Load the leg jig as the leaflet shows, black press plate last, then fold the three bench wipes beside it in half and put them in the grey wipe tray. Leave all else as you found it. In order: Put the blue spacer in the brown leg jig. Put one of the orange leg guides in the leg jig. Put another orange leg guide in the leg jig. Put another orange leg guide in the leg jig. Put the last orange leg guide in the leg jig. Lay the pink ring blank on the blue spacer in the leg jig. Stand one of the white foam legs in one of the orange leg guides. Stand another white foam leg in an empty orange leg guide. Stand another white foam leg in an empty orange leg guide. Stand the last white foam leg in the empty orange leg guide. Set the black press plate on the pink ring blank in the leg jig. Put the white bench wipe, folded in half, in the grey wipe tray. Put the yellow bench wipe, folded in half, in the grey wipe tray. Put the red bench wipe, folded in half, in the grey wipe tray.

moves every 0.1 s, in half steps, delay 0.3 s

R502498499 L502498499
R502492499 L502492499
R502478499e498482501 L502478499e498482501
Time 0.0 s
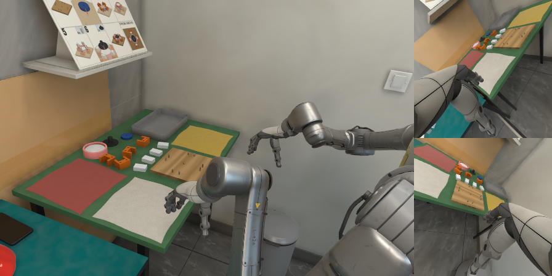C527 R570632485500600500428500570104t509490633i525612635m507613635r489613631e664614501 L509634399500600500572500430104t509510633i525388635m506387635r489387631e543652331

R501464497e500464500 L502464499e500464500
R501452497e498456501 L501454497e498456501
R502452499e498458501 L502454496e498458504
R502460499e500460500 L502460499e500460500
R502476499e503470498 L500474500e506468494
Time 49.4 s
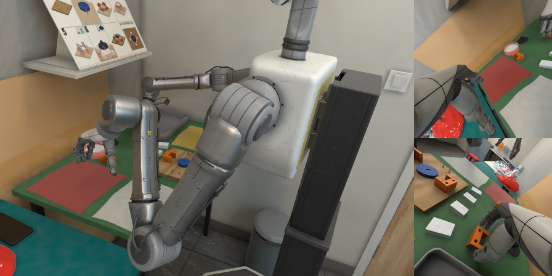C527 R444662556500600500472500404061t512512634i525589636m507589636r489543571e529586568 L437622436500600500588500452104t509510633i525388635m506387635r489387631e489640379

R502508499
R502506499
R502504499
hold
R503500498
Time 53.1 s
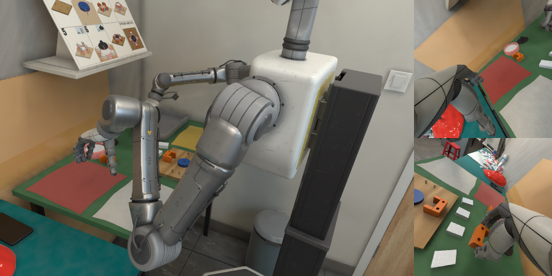C527 R451649546500600501447501415047t513518634i526581635m507581635r489547560e547580581 L437622436500600500588500452104t509510633i525388635m506387635r489387631e489640379

R536500457499532498500t501521497
R534500456500532500500t501521497
R534500456498534501500t501521497
R534500456498534501500t501521496
R534500456500532500500t501521496
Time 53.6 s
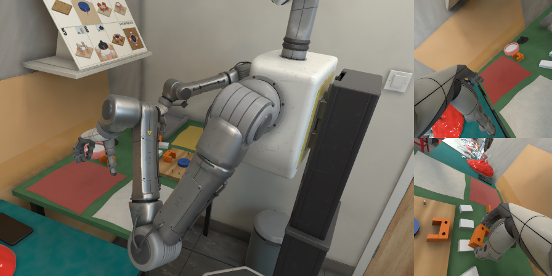C527 R460649535501600501423501436047t513518634i526580635m507581635r489547560e558582584 L437622436500600500588500452104t509510633i525388635m506387635r489387631e489639379

R532498458501532502500t501521496
R533498459501534502500t501521496
R533500459500534500500t501521496
R533500459502532499500t501521496
R534500456502532499500t501521496
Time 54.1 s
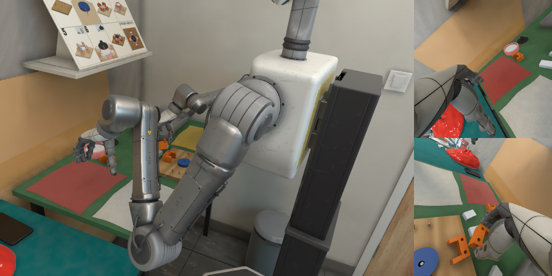C527 R469649524500600501407500463047t513518634i526580635m507581635r489547560e567595581 L437622436500600500588500452104t509510633i525388635m506387635r489387631e489639379

R534500456502534499500t501521496
R534500456502534499500t501521496
R534500456502532499500t501521496e491548461
R533502459502532499500t501521496
R533504459502532499500t501521496
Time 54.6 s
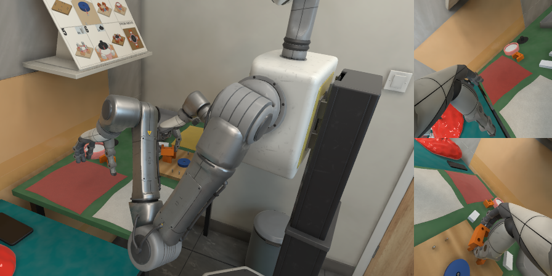C527 R478649513500600500400500494047t513518634i526580635m507581635r489547560e570611572 L437622436500600500588500452104t509510633i525388635m506387635r489387631e489639379

R531506460502530499500t501521496
R528516465502526499500t501521496
R520528472501520497500t501521496
R512532485t501521496i499491499
R504528495t501521496
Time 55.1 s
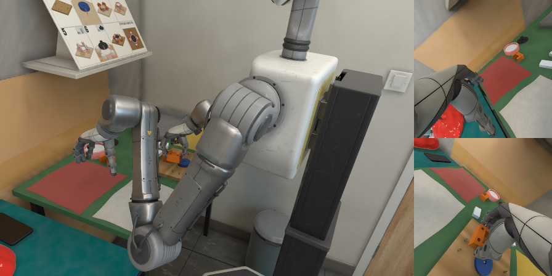C527 R486649503499600500402499522047t513518634i526580635m507581635r489547560e569625558 L437622436500600500588500452104t509510633i525388635m506387635r489387631e489640379

R503516501t501521496
R503504501t501521496
Rt501521496
Rt501521496
Rt501521496
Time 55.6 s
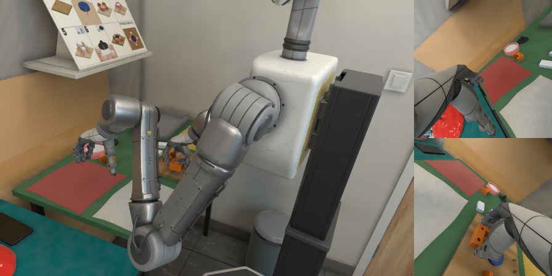C527 R489656499501600500406500533047t513518634i526581636m507581635r489547560e571630552 L437622436500600500588500452104t509510633i525388635m506387635r489387631e489639379

Rt501521496m500488497
Rt501521496
Rt501521496
Rt501521496
R500502500t501521496
R500504500t501521496
R503504501500502500500t501521496
R503504501t501521496
R502506499t501521496e499496506
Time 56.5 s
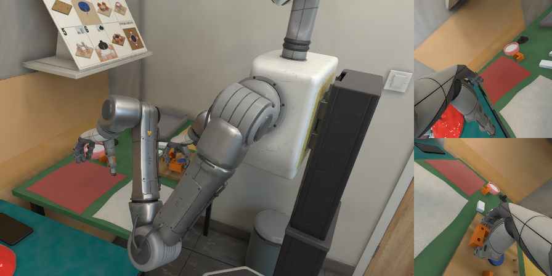C527 R489657499501600501406500533047t513518634i526581636m508581635r489547560e571630553 L437622436500600500588500452104t509510633i525388635m506387635r489387631e489640379

R502506499t501521496
R503504501t501521496
R502504499t501521496
R502506499t501521496
R502506499t501521496
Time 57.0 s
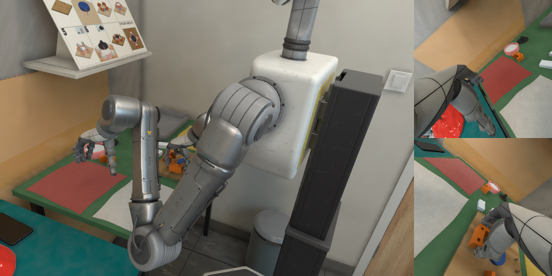C527 R489659499501600501406501534047t513518634i526581636m508581635r489547560e571629553 L437622436500600500588500452104t509510633i525388635m506387635r489387631e489639379

R503506501t501521496m499488496
R502504499t501521496
R502504499t501521496
Rt501521496
R503502501t501521496
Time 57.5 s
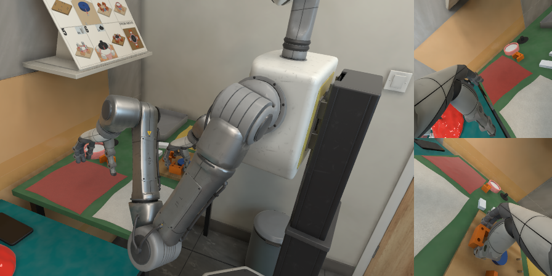C527 R489661499501600501406501534047t513518634i526581636m507581635r489547560e572630553 L437622436500600500588500452104t509510633i525388635m506387635r489387631e489639379

Rt501521496
R502502499t501521496
Rt501521496
R502502499t501521496
R502504499t501521496
Rt501521496
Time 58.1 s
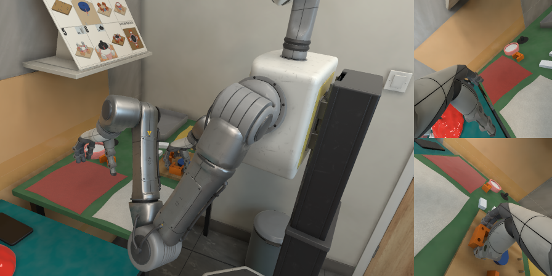C527 R489662499501600501406501534047t513517634i525580636m507580635r489547560e572630553 L437622436500600500588500452104t509510633i525388635m506387635r489387631e489639379

R502498499t501521496
Rt501521496
Rt501521496
Rt501521496
Rt501522496
Rt501522496
Rt501514498i499494499m500493498
Rt500503500i500499500m500498500
Rt500499500i500501500m500501500
hold
Rt500499500i500501500m500501500
Ri500501500
Rt499497500i500504500m500504500
Rt499495500i500507500m500506500r500498504
Rt500497500r500497507
Rt500500499i500503500r500497507
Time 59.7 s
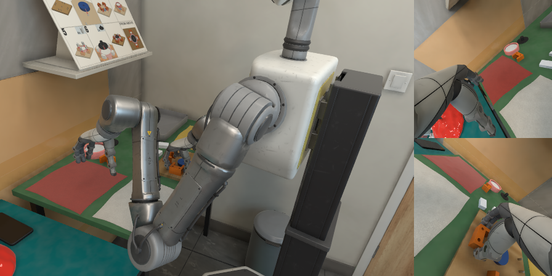C527 R489661499501600501406501534051t513515634i526582636m507582635r489547560e572630552 L437622436500600500588500452104t509510633i525388635m506387635r489387631e489639379

Rt500502500r500499506
Rr500500504
Rr500500503
hold
hold
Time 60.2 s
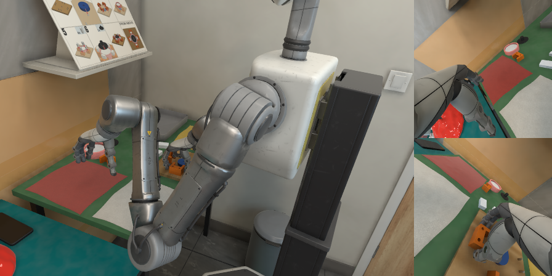C527 R489662499501600501406501534060t512513634i526589636m507588635r489543568e572630552 L437622436500600500588500452104t509510633i525388635m506387635r489387631e489639379

R503480501
R500462500
R487450502
R471448502501502502500
R445466507e441484498
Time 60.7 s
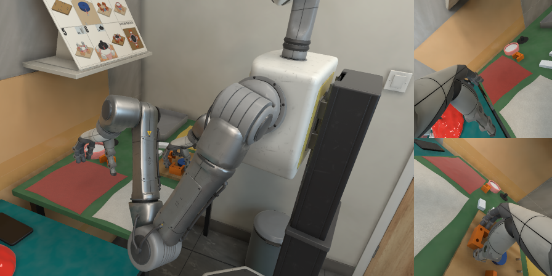C527 R489659499501600500406500534059t512513634i526589636m507588635r489543571e572630553 L437622436500600500588500452104t509510633i525388635m506387635r489387631e489639379

R426486510500504500500e436482497
R417496511500504500500
R415496513500504500500
R415496513499504503500
R417498511499504503500
